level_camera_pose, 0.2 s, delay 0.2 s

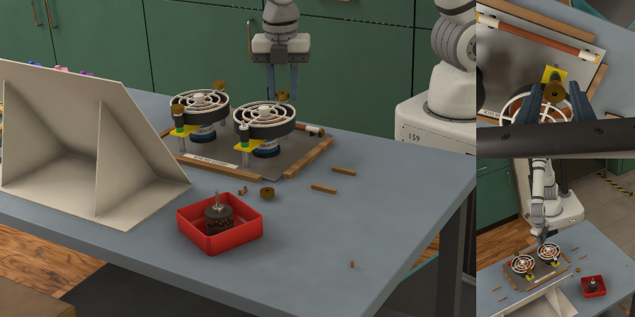R 52 589 1482, -1 100 -1, 98 0 -18, 34. Base. Camera 699, -3 44 90, 100 7 0
R513647620499600499598500482034 B500500500

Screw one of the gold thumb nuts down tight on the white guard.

R513647620499600499575501567034
